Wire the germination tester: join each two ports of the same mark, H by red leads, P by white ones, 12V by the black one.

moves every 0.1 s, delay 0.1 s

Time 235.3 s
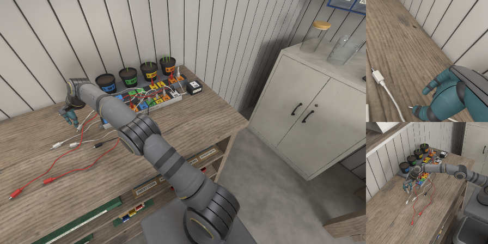C549 R383631365490596476413503549014t513521604i513557605m505537562e472585315 E470549

hold
hold
hold
hold
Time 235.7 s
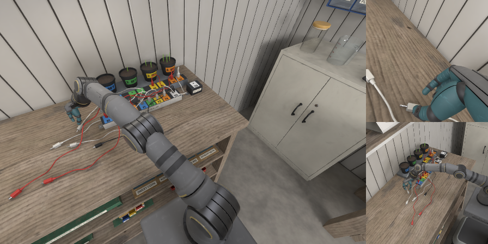C549 R384631368486596475413500550014t513521604i513557605m505537562e473586317 E470549

R501504500
R501509500
R502513500
R502515501
R502516501
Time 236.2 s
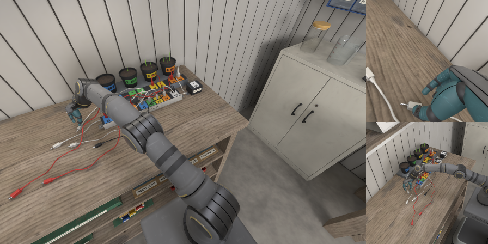C549 R384633368486596475413500550014t513521604i513557605m505537562e473586317 E470549

R501516501500499501500
R500514500
R500510500
hold
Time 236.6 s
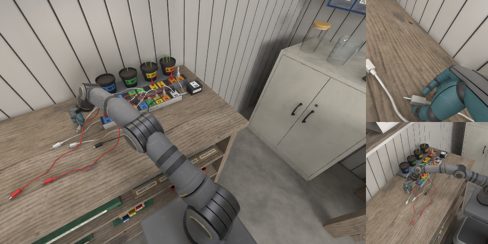C549 R384639369485596475413500550014t513521604i513557605m505537562e473587317 E470549

hold
hold
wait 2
Rt500504500i500496500
hold
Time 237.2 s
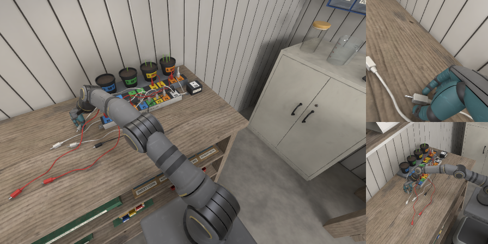C549 R384640369485596475413500549013t513521604i513557605m505537562e473587317 E470549

Ri500496500
Rt500504500i500496500
Ri500496500
Rt499504500i500496500
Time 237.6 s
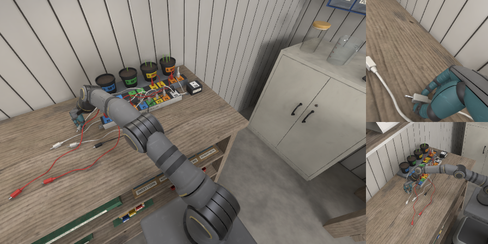C549 R384640369485596475413500549008t513525604i513553605m505537562e473587317 E470549

Rt499504500i500496500
Rt499504500i500495500
Rt500503499i501497499
Rt501510496i502490496m500500498
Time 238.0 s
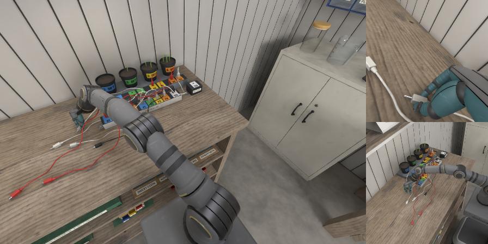C549 R384640369485596475413500549004t513526605i513549606m505537562e473587317 E470549

Rt501518493i503484492m500500497
Rt501517494i502485494
Rt500510497i501492497m500500497
Rt500508498i501494498m500500497
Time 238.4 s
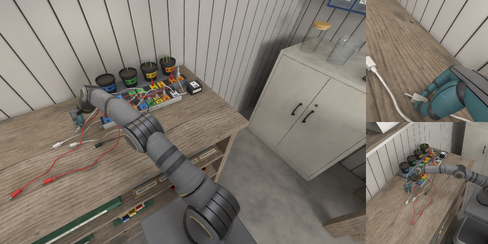C549 R384640369485596475413500549002t513528604i513548605m505537560e473587317 E470549

R501495500
R500486500500501500500m500500497
R497472498498504501500
R490457493496509503500
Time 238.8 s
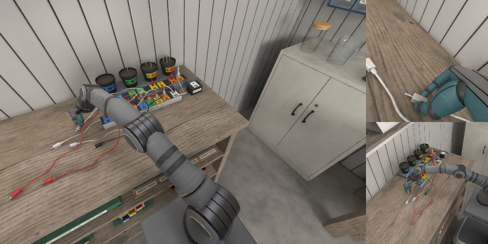C549 R384638368485596475413500550002t513528604i513548605m506537557e473587317 E470549

R480453486494515506500m500500498
R470459479492520508500
R461477473491524509500
R457499470490526510500t500509497i501492497m500501498
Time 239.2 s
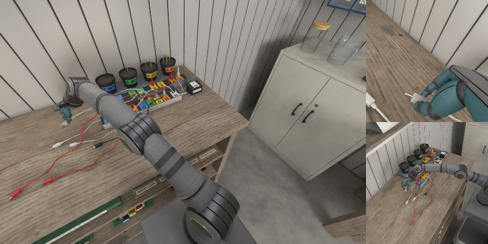C549 R377625364475593472422499563002t513528604i513548605m506537554e472583314 E470549

R458518471490525510500t501511496i502490496
R464531475491524510500t501513496i502488496
R474533481493519508500t501514495i502486495
R484528488495513505500t500508497i501492497
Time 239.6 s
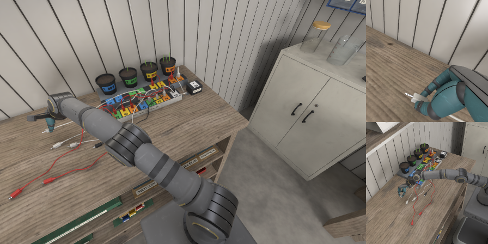C549 R364630355458586471442499582002t513528604i513548605m506538553e466584306 E470549

R491521493497508503500t500507498i501493497
R495517496
R497514498
R499511499i501493498
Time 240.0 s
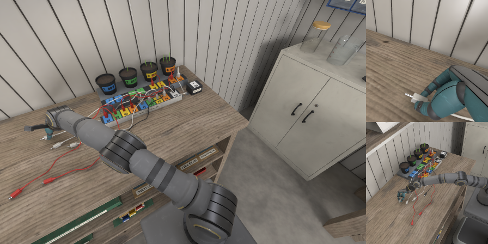C549 R360637353453584472450500587003t513528604i513548605m506538553e463587303 E470549

R500507500
hold
hold
R501500501
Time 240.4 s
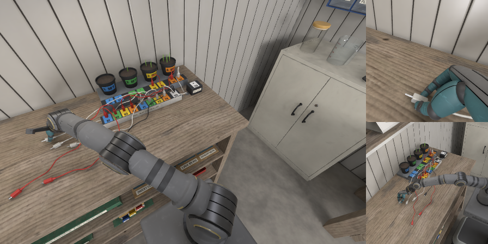C549 R360640353453584473450500587003t513528604i513549605m506538553e463588303 E470549

hold
hold
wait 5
Rt500504499i500496499
Rt501500500i500499500
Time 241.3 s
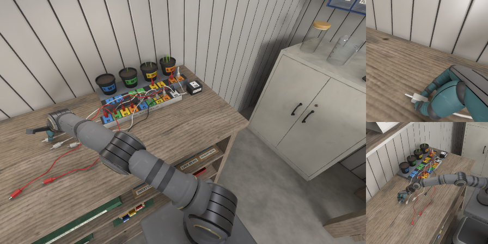C549 R360640353453584473450500587003t513528604i513549605m506538553e463588303 E470549

Rt500499500i500501500
Rt500498500i500502500
Rt500498500i500502500
Rt500497500i500503500
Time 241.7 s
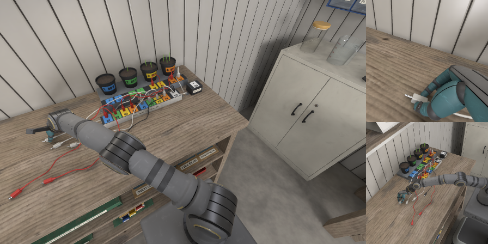C549 R360640353453584473450500587005t513526604i513550605m506538553e463588303 E470549

Rt500495500i500506500m500498503
Rt499496500m500499503
Rm500499506
Rm500499506
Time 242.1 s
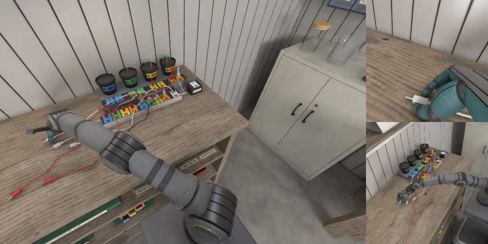C549 R360640353453584473450500587011t513522604i513555605m506537555e463588303 E470549

Rm500500505
Ri499501500m500500504
hold
hold
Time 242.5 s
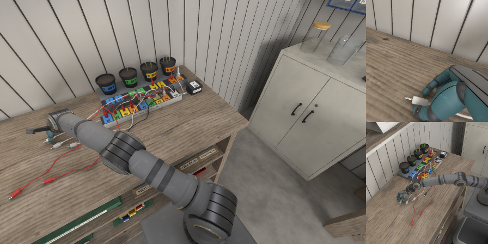C549 R360640353453584473450500587013t513521604i513557605m506536561e463588303 E470549

R501491501
R502483501
R508472500500499501500
R516468500500497501500
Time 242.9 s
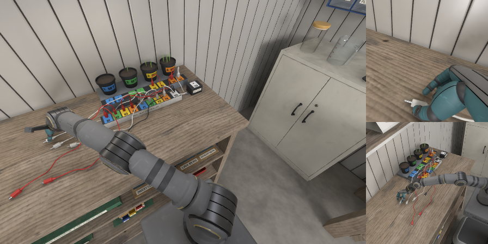C549 R360637353453584473450500587013t513521604i512558605m506536562e463588303 E470549

R531472500498491502500
R542481499497485503500
R544492498496480504500
R538499497497478505500
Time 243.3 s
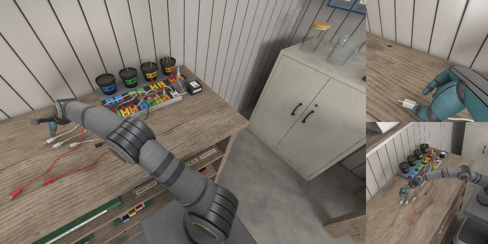C549 R369629353454582467442501582013t513521604i512558605m506536562e470577305 E470549

R527503497497482504500
R516504499498487504500
R508503500
hold
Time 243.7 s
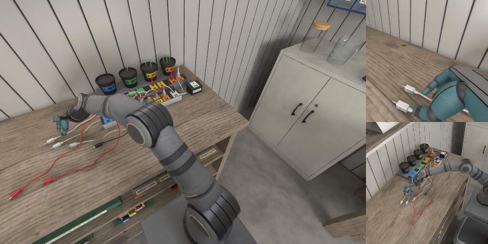C549 R377630351457579456428499570013t513521604i512558605m506536562e480573312 E470549

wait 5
R501500500
hold
hold
R500500500
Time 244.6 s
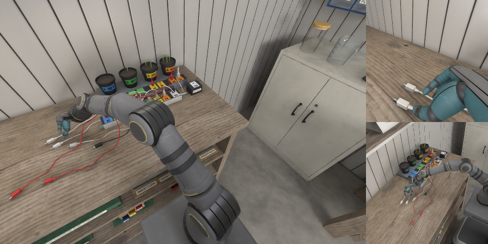C549 R378631351457579455427499568013t513521604i512558605m506536562e481573314 E470549

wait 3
R496506496494501505500
R491513491487502511500
R488518486482504516500
R487519486481505518500
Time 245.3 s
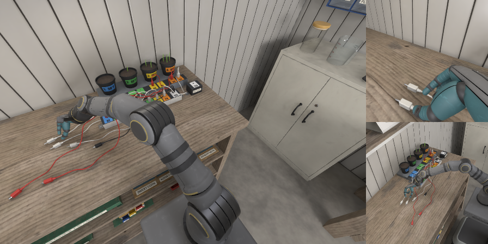C549 R376632350454575452427500569013t513521604i512558605m506536562e481575316 E470549

R490517490485504514500
R495516495
R498512499
R500509500
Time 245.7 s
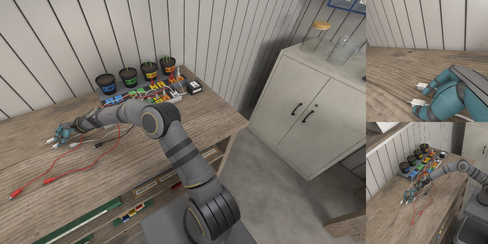C549 R372638346441557443430500572013t513521604i512558605m506536562e484582324 E470549

hold
R501502500
hold
hold
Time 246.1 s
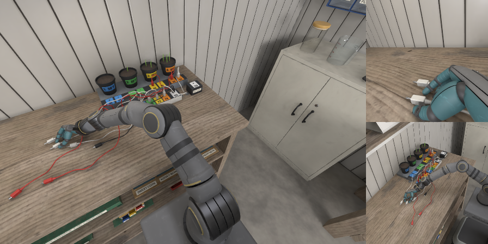C549 R372640346441556442431500572013t513521604i512558605m506536562e485584326 E470549

hold
Rt500504500i500495500
hold
Rt500504500i500494500
Rt500504500i501494500
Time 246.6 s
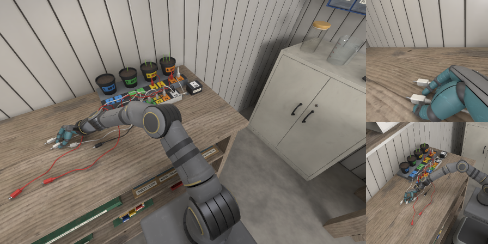C549 R372640346441556442431500572009t513523604i512555606m506536562e485584326 E470549

Ri501494500
Rt500503500i501494500
Rt500504500i501494500
Rt500504499i500495498
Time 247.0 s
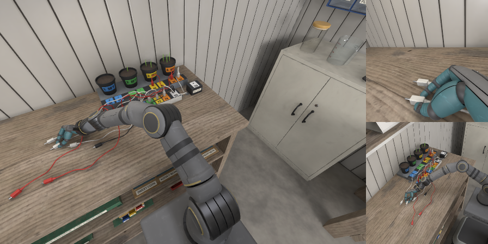C549 R372640346441556442431500572004t513527604i513549606m506536562e485584326 E470549

Rt501512496i502488495m500500498
Rt502519493i503482491m500500497
R500496500t502520492i503482491
R500490500t502520492i503480491m500500497
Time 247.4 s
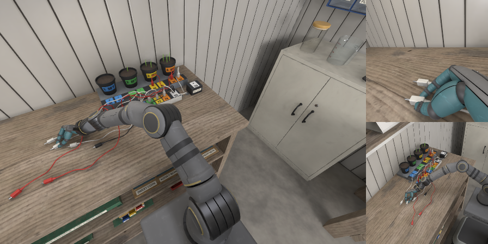C549 R372640346441556442431500572001t513528604i514547605m506536561e485584326 E470549

R503480503502500498500t503520492m500500497
R508468509506500495500t506519493
R517457519510499492500m500500497
R527451531513499489500
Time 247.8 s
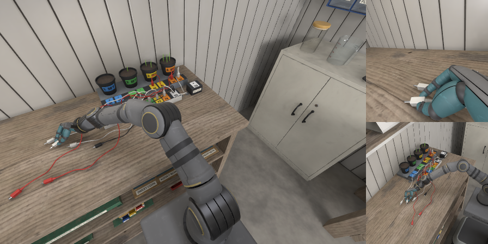C549 R373636347442558443430500572000t510529604i514547605m506536557e485580323 E470549

R537448540514499487500
R544448546515499485500t504520492i504481491m500500498
R549449548516499485500
R552452548517499485500
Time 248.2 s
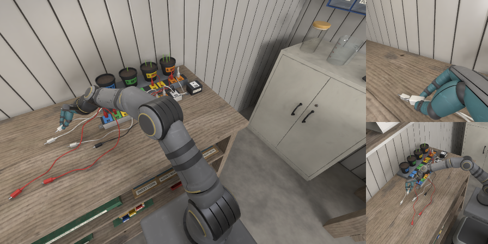C549 R383621357451573452429499571001t513528604i513547605m506536555e486571316 E470549

R554458547517499485500m500501499
R555467545516499484500
R557477542516499484500
R558487540516499484500
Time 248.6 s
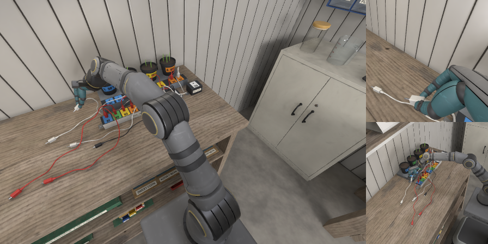C549 R399608372464587466428498570001t513528604i513547605m506537553e490566314 E470549

R559493538517499485500
R560497536517499485500
R561498534517499485500
R563499531516499485500
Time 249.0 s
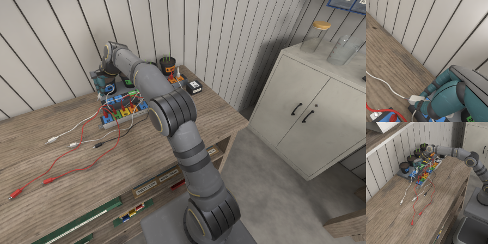C549 R418605385480596482427498569001t513528604i513547605m506537553e494564313 E470549

R564499529516499485500
R564499528516499485500
R565500527516498484500
R565500526516498484500
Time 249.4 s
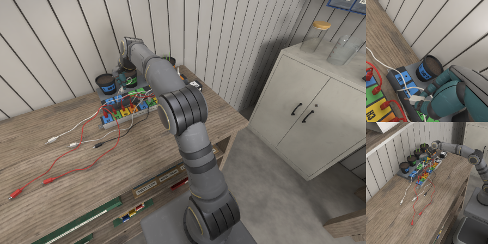C549 R439605395496600499426497567001t513528604i513547605m506537553e499560311 E470549

R555500530516499484500
R536500539517499485500
R508502545517499485500
R480507547516499485500
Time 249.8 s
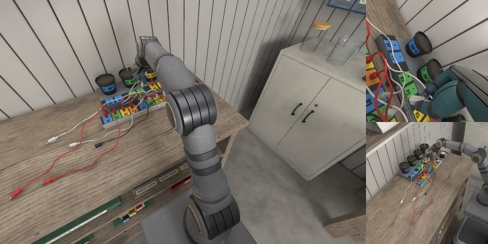C549 R457605405513598517425498566001t513528604i513547605m506537553e503558310 E470549

R462515542516499485500
R457525534516499485500
R462532524515499487500
R473536515512499490500
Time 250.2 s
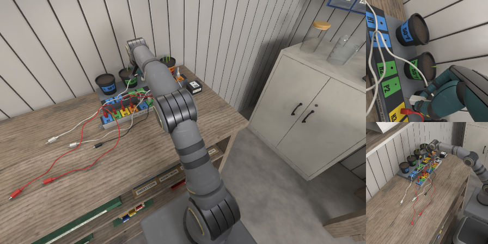C549 R450608419528590533424500565001t513528604i513547605m506537553e493568318 E470549

R484534508
R492527504
R497517501
hold
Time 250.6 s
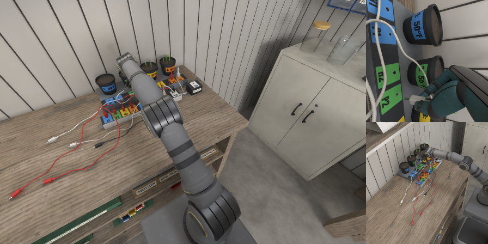C549 R444619423536584542423501564001t514528604i513547605m506537553e486574320 E470549

R500504500
hold
hold
Rt502520492m500500499
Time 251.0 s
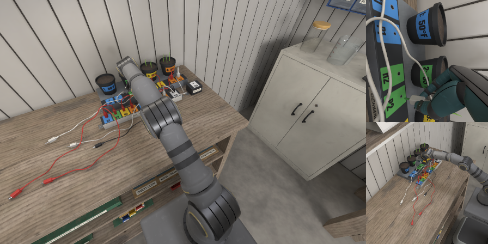C549 R443621423536583542423500564001t514528604i513547605m506537553e486575320 E470549

hold
R500500499501500500500
R500501498503500500500
R500502496504500500500
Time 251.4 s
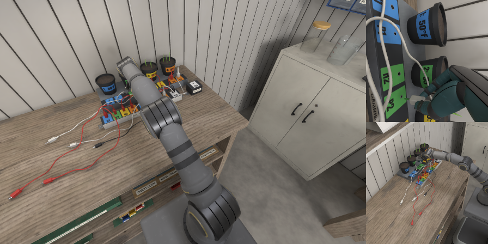C549 R443621423536583542423500564001t513528604i513547605m506538553e486575320 E470549

R499503495505500500500
R500504498504500501500
R500507504
R501508507
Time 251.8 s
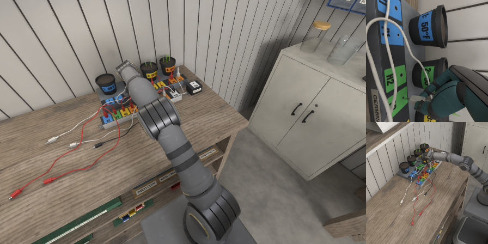C549 R443622422536581546423497564001t513528604i513547605m506538553e485573317 E470549

R501507506
R501505503
R501503501
R500503500
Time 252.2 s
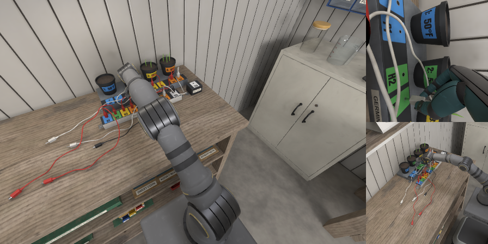C549 R443624424535581547423496564001t513528604i513547605m506538553e484574318 E470549

hold
hold
R501502500
hold
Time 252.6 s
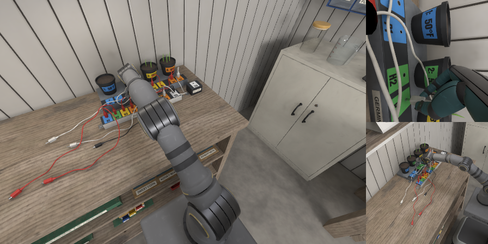C549 R443625424535581547423496564001t512528604i513547605m506538553e484574318 E470549

hold
hold
R501503501
R501505500t503519493i503482492
R501507500
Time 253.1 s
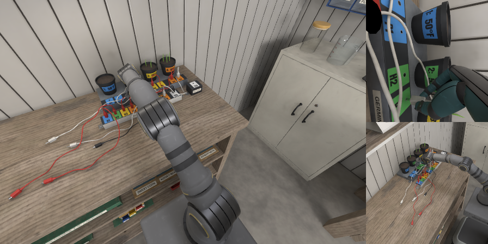C549 R443625424535581547423496564001t512528604i513547605m506538553e484574318 E470549

R502509500
R502508500
R502510500
R502510500t505517493
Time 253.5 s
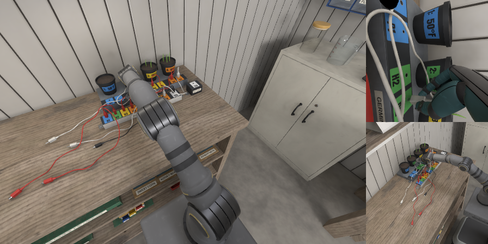C548 R443626424535581548423495564001t511529604i517547606m506537552e484574318 E470549

R502511501
R502510501499500499500
R502509501t507517494
R501506501
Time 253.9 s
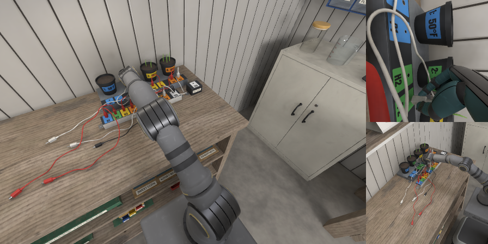C548 R443627424535581548423495564000t510529603i517547606m506537552e484574318 E470549

R501504501
R501503501t508517494
hold
R501504501t509518494
